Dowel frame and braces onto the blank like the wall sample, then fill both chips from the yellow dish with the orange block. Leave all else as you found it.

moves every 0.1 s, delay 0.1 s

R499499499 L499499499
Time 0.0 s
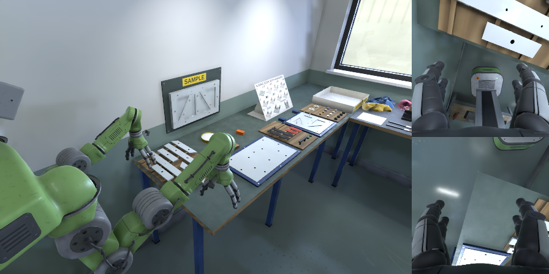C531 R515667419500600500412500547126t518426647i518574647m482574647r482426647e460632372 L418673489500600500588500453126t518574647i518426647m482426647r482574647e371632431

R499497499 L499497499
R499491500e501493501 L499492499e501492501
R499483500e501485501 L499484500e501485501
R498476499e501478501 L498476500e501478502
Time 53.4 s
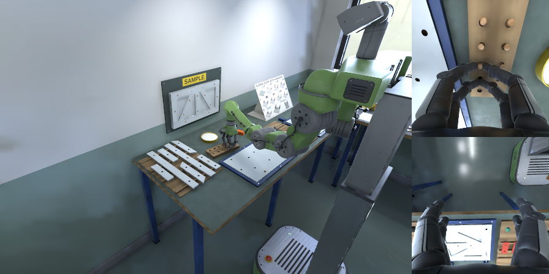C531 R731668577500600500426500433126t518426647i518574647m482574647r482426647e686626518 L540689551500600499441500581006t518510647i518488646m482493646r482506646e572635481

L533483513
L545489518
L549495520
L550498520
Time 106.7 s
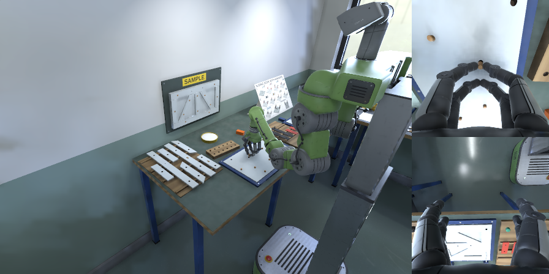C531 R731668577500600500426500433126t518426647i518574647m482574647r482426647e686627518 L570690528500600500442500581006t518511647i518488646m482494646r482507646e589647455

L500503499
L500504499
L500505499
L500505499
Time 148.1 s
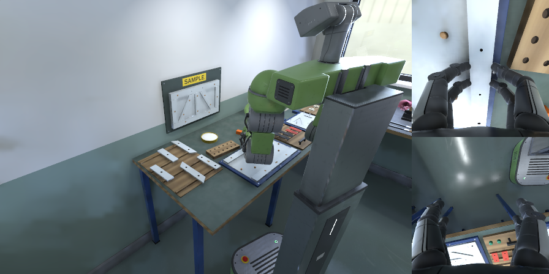C531 R722668538500600500411500454126t518426647i518574647m482574647r482426647e663627493 L569693547500600500433500574034t518525646i518476646m482475646r482525646e559647473

L500502499
L502501500
hold
hold
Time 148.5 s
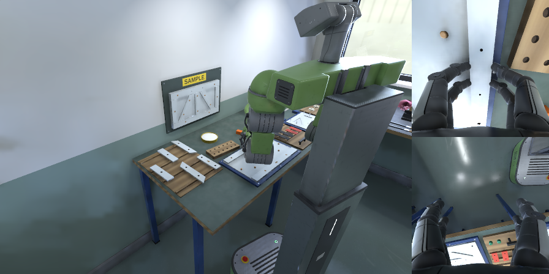C531 R722668538500600500411500454126t518426647i518574647m482574647r482426647e663627494 L570693547499600499433500574034t518525646i518476646m482475646r482525646e559647473

L502499498
L501500498
L500501498
L500502498
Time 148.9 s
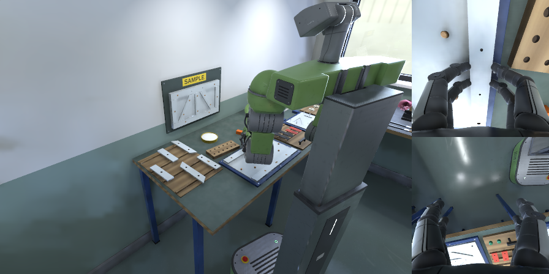C531 R722668539500600500411500454126t518426647i518574647m482574647r482426647e663627493 L570693547500600500433500574034t518526646i518476646m482475646r482525646e559647473

hold
L500503498
L500502498
L501501497
L500501497
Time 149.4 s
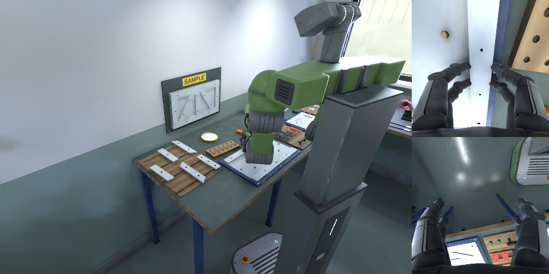C531 R722668538500600500411500454126t518426647i518574647m482574647r482426647e663627493 L570693547500600500433500574034t518526646i518476646m482476646r482525646e559647473

L500500497
L499499497
L499500497
L498499498
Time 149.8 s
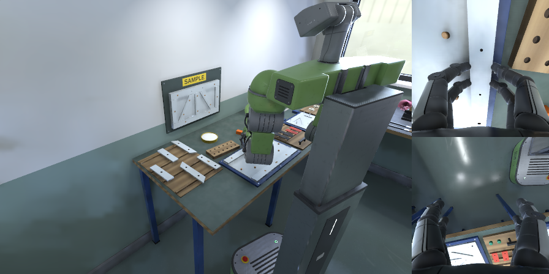C531 R722668539500600500411500454126t518426647i518574647m482574647r482426647e663627493 L570693547499600500433500574034t518526646i518476646m482476646r482526646e559647472

L498499499
L498500499
L499502499
L499503499
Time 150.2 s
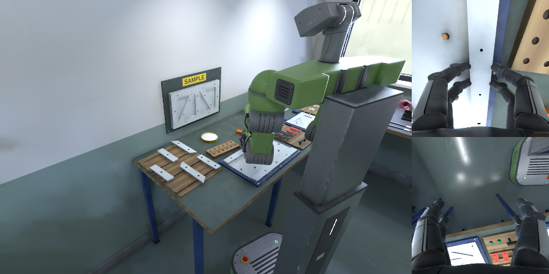C531 R722668538500600500411500454126t518426647i518574647m482574647r482426647e663627493 L569693547500600500433500574034t518526646i518476646m482475646r482525646e559647472

hold
hold
L498502501
L498501501
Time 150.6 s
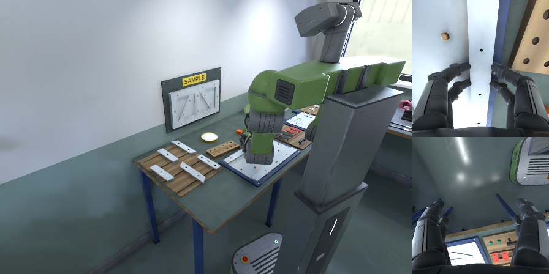C531 R722668538500600500411500454126t518426647i518574647m482574647r482426647e663627493 L569693547500600499433500574034t518525646i518476646m482475646r482525646e559647473

L498501501
L499499501
L500500502
L500499502
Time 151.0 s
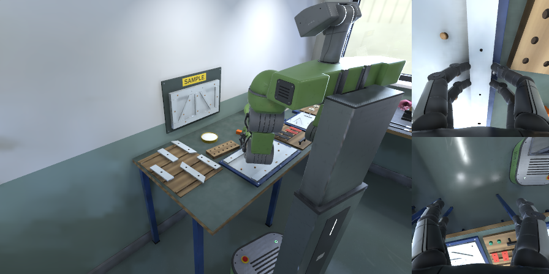C531 R722668538500600500411500454126t518426647i518574647m482574647r482426647e663627493 L569693547500600499433501574034t518525646i518475646m482475646r482525646e559647474

hold
L500499499
L500500499
L500501499
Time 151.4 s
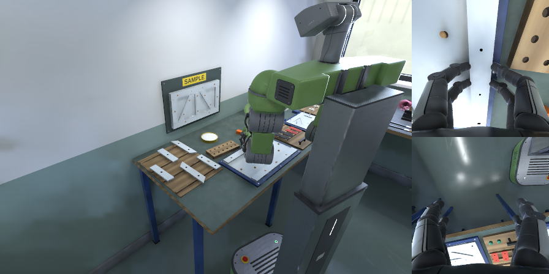C531 R722668538500600500411500454126t518426647i518574647m482574647r482426647e663627493 L569693548500600499433500574034t518525646i518475646m482475646r482525646e559647473

L499502499
L500503499
L500503500t500482493i500525491m500524491r500474490
L501501500
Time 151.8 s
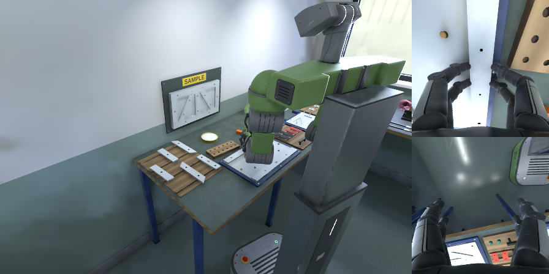C531 R722668538500600500411500454126t518426647i518574647m482574647r482426647e663627493 L569693548500600499433500574034t518525646i518475646m482475646r482525646e559647474

L501501499
L500501498
L500502498
hold
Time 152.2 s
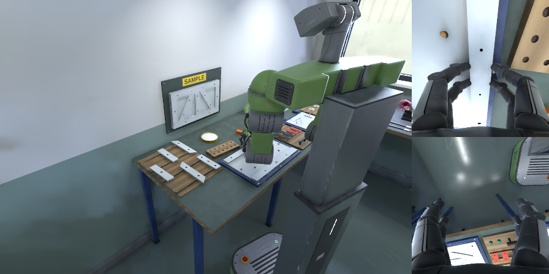C531 R722668539500600500411500454126t518426647i518574647m482574647r482426647e663627494 L569693548500600499433500574034t518525646i518475646m482475646r482525646e559647473

L500503498
hold
L502501498
L503501498
L503501498
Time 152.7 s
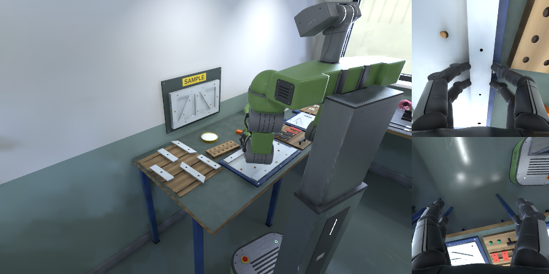C531 R722668538500600500411500454126t518426647i518574647m482574647r482426647e663627493 L570693547499600499433500574034t518525646i518476646m482476646r482526646e559647473

L503500497
L501500497
L500501498
hold
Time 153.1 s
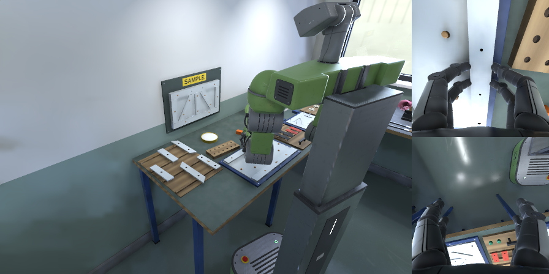C531 R722668539500600500411500454126t518426647i518574647m482574647r482426647e663627494 L570693547499600500433500574034t518526646i518476646m482476646r482526646e559647473

L500502498
L500503498
L501502498
L501501497
hold
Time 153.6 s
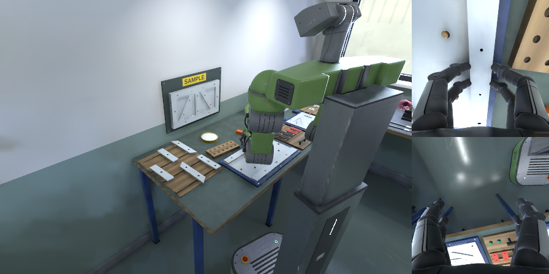C531 R722668538500600500411500454126t518426647i518574647m482574647r482426647e663627493 L570693547499600500433500574034t518526646i518476646m482476646r482526646e559647473

L501500496
L501499497
L500500498
L500502499
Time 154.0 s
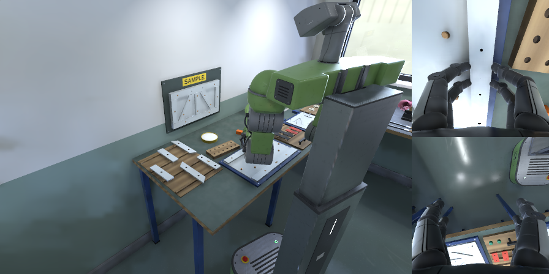C531 R722668539500600500411500454126t518426647i518574647m482574647r482426647e663627493 L570693547499600500433500574034t518526646i518476646m482476646r482526646e559647472

hold
L500503499
L500503498
L499502497
L498501497
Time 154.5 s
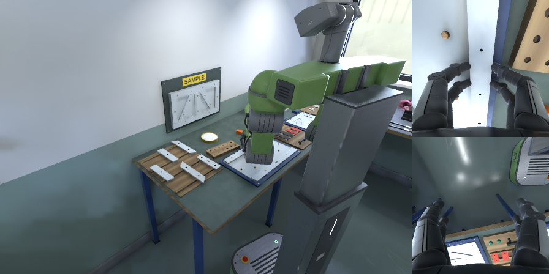C531 R722668538500600500411500454126t518426647i518574647m482574647r482426647e663627493 L570693547500600500433500574034t518526646i518476646m482476646r482526646e559647473

hold
L498499496
L497500497
hold
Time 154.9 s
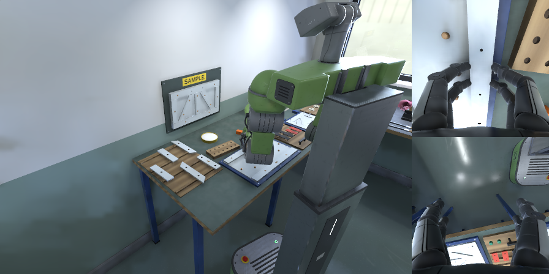C531 R722668539500600500411500454126t518426647i518574647m482574647r482426647e663627493 L569693546500600500433500574034t518526646i518476646m482476646r482526646e559648472

L497498499
L498500499
L500502499
L500503499
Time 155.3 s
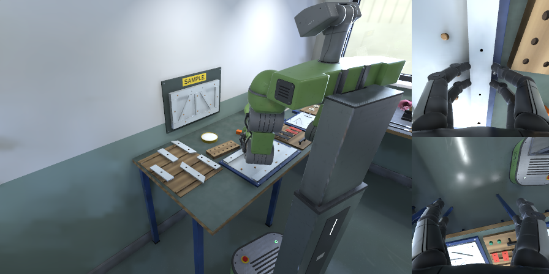C531 R722668539500600500411500454126t518426647i518574647m482574647r482426647e663627493 L569693547500600500433500574034t518525646i518475646m482475646r482525646e559647472

L500504498
hold
L500504499
L499503500
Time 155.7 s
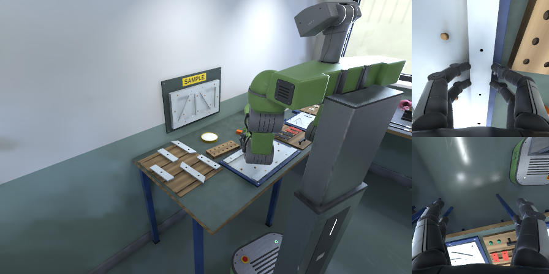C531 R722668538500600500411500454126t518426647i518574647m482574647r482426647e663627493 L569693547500600500433500574034t518526646i518476646m482476646r482526646e559647473

L498501501
hold
L499500501
L499500502
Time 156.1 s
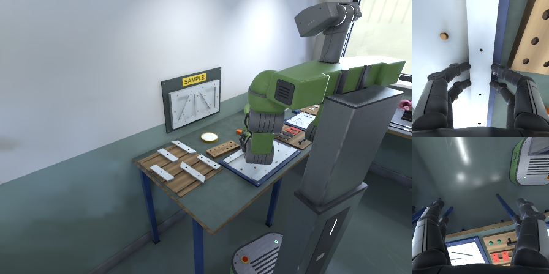C531 R722668538500600500411500454126t518426647i518574647m482574647r482426647e663627493 L569693547500600499433501574034t518525646i518475646m482475646r482525646e559647473

L498500500
L498501498
L498502498
hold
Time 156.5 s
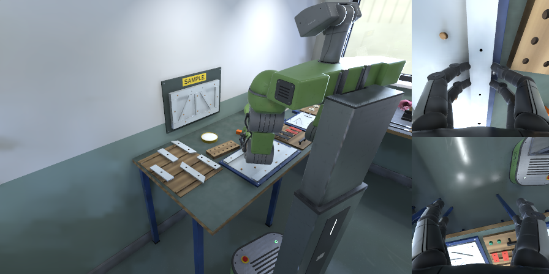C531 R722668538500600500411500454126t518426647i518574647m482574647r482426647e663627493 L569693547500600499433500574034t518525646i518475646m482475646r482525646e559647473

L499503498
L499503499
L499501501
L498501502
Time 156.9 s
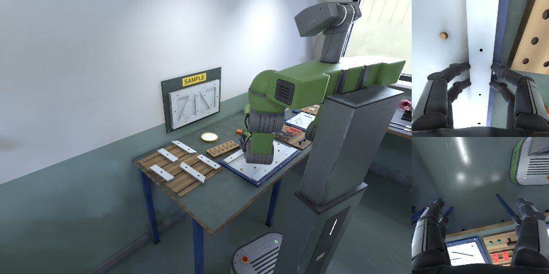C531 R722668538500600500411500454126t518426647i518574647m482574647r482426647e663627493 L569693547500600499433501574034t518525646i518475646m482475646r482525646e559647473

L499500502
L500499502
L500500500
L499501499
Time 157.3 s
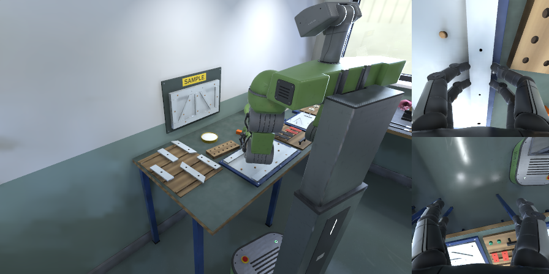C531 R722668538500600500411500454126t518426647i518574647m482574647r482426647e663627493 L569693547500600499433500574034t518525646i518475646m482475646r482525646e559647473

L499502499
hold
L499503499
L500502500
L501501501
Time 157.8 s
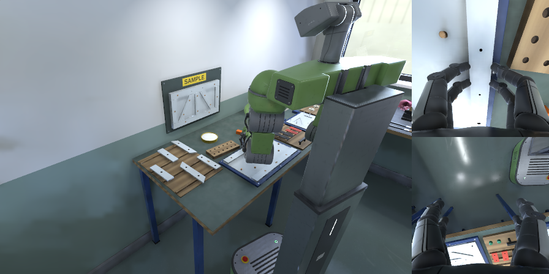C531 R722668538500600500411500454126t518426647i518574647m482574647r482426647e663627493 L569693547500600499433500574034t518525646i518475646m482475646r482525646e559647473

L501501502
L501500502
L501499499
L501500498
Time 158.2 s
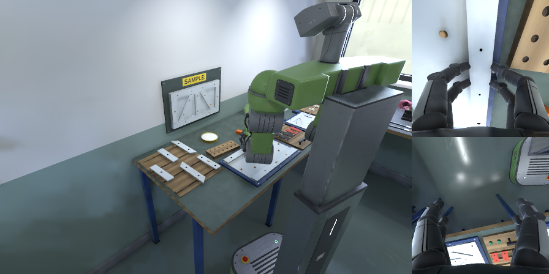C531 R722668538500600500411500454126t518426647i518574647m482574647r482426647e663627494 L569693548500600499433500574034t518525646i518475646m482475646r482525646e559647474

L501501498
L500502498
hold
L501503499
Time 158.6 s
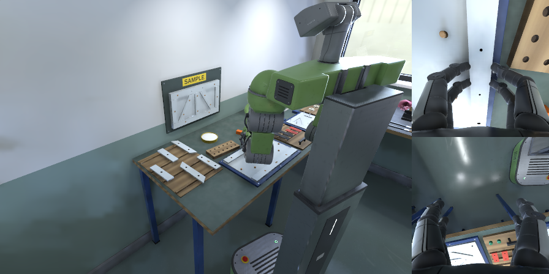C531 R722668538500600500411500454126t518426647i518574647m482574647r482426647e663627493 L570693548500600500433500574034t518525646i518475646m482475646r482525646e559647473

L502502499
L503501499
L500501498
L500502498
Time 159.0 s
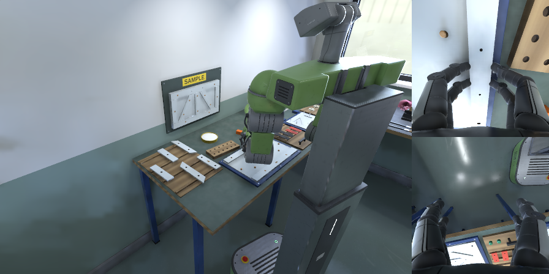C531 R722668539500600500411500454126t518426647i518574647m482574647r482426647e663627494 L570693548500600500433500574034t518525646i518475646m482475646r482525646e559647473

hold
L500503498
hold
L501502498
L502501498
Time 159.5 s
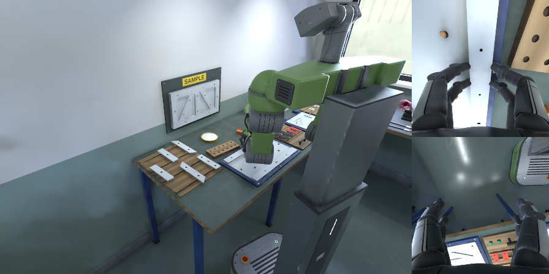C531 R722668538500600500411500454126t518426647i518574647m482574647r482426647e663627493 L570693548500600500433500574034t518525646i518475646m482475646r482525646e559647473

L503501498
L504500497
L502500498
L500500499
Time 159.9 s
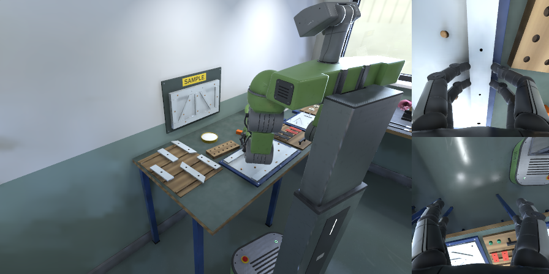C531 R722668539500600500411500454126t518426647i518574647m482574647r482426647e663627494 L570693547499600500433500574034t518525646i518475646m482475646r482525646e559647473

L499501499
L499502499
hold
L500503499
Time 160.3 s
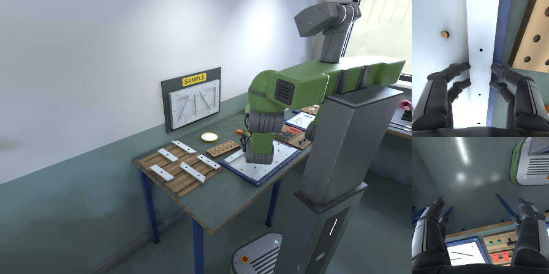C531 R722668538500600500411500454126t518426647i518574647m482574647r482426647e663627493 L570693547500600500433500574034t518525646i518475646m482475646r482525646e559647473

L501501498
L502501497
L502501498
L502500497
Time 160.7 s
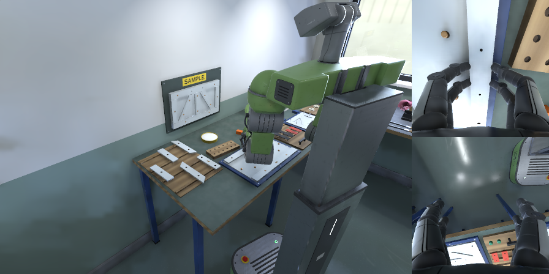C531 R722668539500600500411500454126t518426647i518574647m482574647r482426647e663627494 L570693547499600500433500574034t518525646i518475646m482475646r482525646e559647473

L500500497
hold
L500501497
L500502498
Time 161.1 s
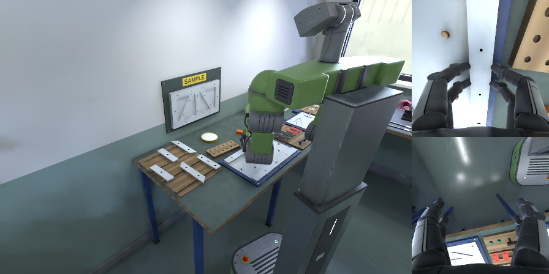C531 R722668539500600500411500454126t518426647i518574647m482574647r482426647e663627493 L570693547499600500433500574034t518525646i518475646m482475646r482525646e559647473

L499503498
L500503498
L501502497
L500501495
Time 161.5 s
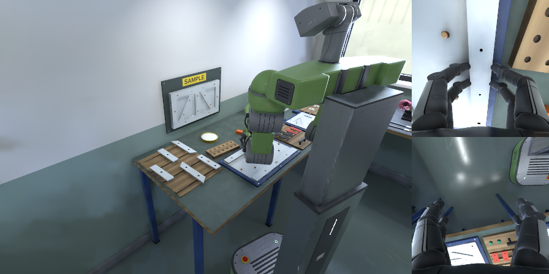C531 R722668538500600500411500454126t518426647i518574647m482574647r482426647e663627493 L570693547499600500433500574034t518525646i518475646m482475646r482525646e559647473

hold
L500500495
hold
L500500497
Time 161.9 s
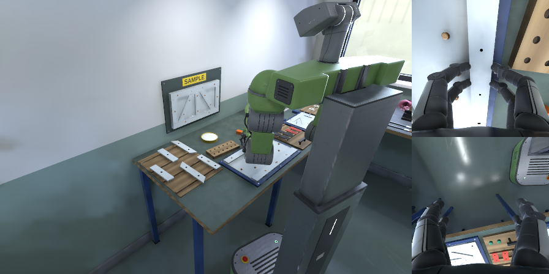C531 R722668539500600500411500454126t518426647i518574647m482574647r482426647e663627493 L570693546499600500433500574034t518525646i518475646m482475646r482525646e559648472

L500502498
L500502499
L500503499
L500503498
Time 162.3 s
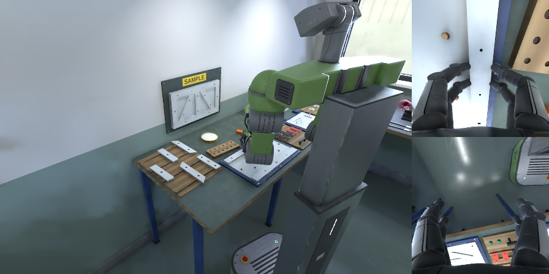C531 R722668538500600500411500454126t518426647i518574647m482574647r482426647e663627493 L570693547499600500433500574034t518525646i518475646m482475646r482525646e559647472

L499502497
L499501497
hold
L498500497
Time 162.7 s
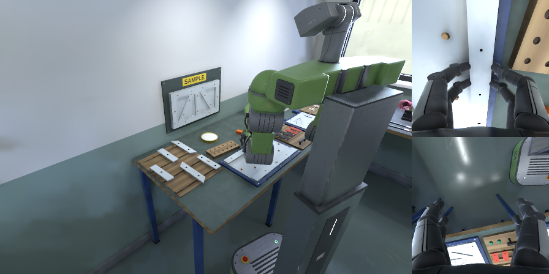C531 R722668539500600500411500454126t518426647i518574647m482574647r482426647e663627493 L570693547500600500433500574034t518525646i518475646m482475646r482525646e559648472

hold
hold
L499499499
hold
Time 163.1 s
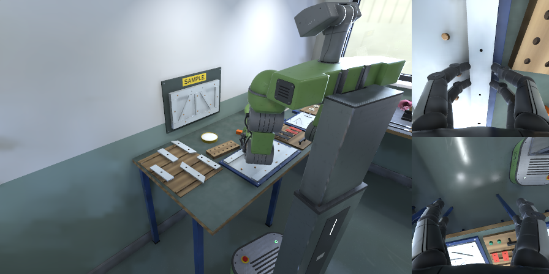C531 R722668539500600500411500454126t518426647i518574647m482574647r482426647e663627493 L569693546500600500433500574034t518525646i518475646m482475646r482525646e559648472

hold
hold
hold
hold
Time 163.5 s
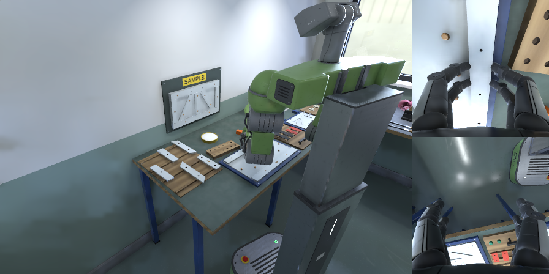C531 R722668539500600500411500454126t518426647i518574647m482574647r482426647e663627493 L569693546500600500433500574034t518525646i518475646m482475646r482525646e559647472

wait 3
Lt500489497i500516496m500515496r500483495
Lt500498500i500503500m500503500r500497500
Lt500501500i500499500m500499500r500501500
Lt500501500i500499500m500499500r500501500
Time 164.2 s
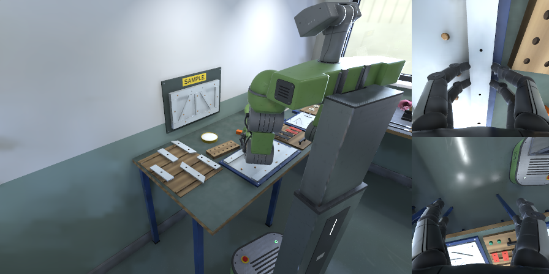C531 R722668539500600500411500454126t518426647i518574647m482574647r482426647e663627493 L569693547500600500433500574036t518526646i518474647m482474646r482526647e559647472

Lt500502499i500498499m500498499r500501499
Lt500502500i500498500m500498500r500502500
Lt500503500i500496500m500496500r500503500
Lt500502500i500497500m500497500
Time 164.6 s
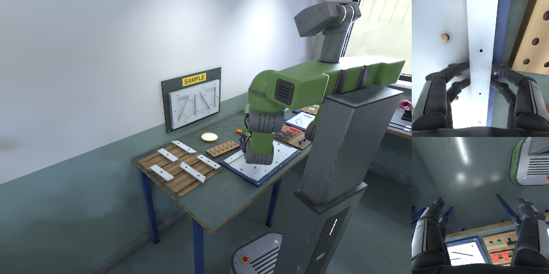C531 R722668539500600500411500454126t518426647i518574647m482574647r482426647e663627493 L569693546499600500433500574040t518529646i518472646m482472646r482529646e559647472

Lt500501500
hold
hold
hold
L499488498
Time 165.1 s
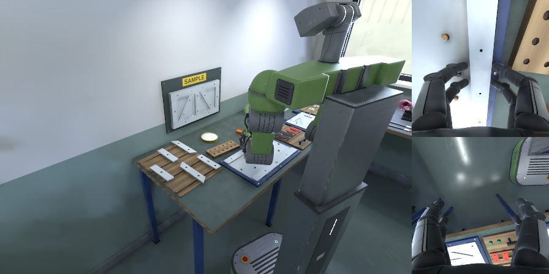C531 R722668539500600500411500454126t518426647i518574647m482574647r482426647e663627493 L569693546499600500433500574044t518530646i518470646m482470646r482531646e559647472

L495477497500501500500
L480474495500507500500t500501500i500499500m500499500r500501500
L464480493500514500500i500498500r500502500
L452489492500519500500
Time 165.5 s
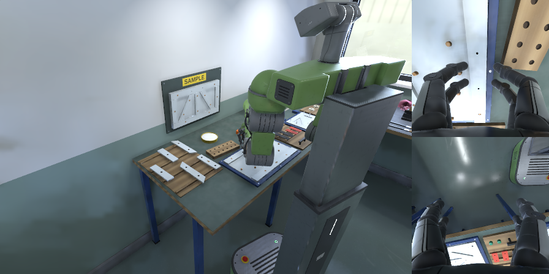C531 R722668539500600500411500454126t518426647i518574647m482574647r482426647e663627493 L562684545500600500440500580046t518531646i518469646m482469646r482531646e556644471

L447496492500520500500t500501500m500499500
L447499492499520500500t500501501m500499501
L447499492499519501500
L447499492500519501500
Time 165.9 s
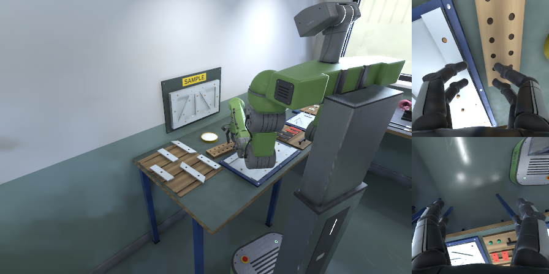C531 R722668539500600500411500454126t518426647i518574647m482574647r482426647e663627493 L540683543500600500465500594048t518532647i518468646m482468647r482532646e548641469

L447500491500520501500
L447499491500520500500
L447499492500519500500
L446498492500519501500
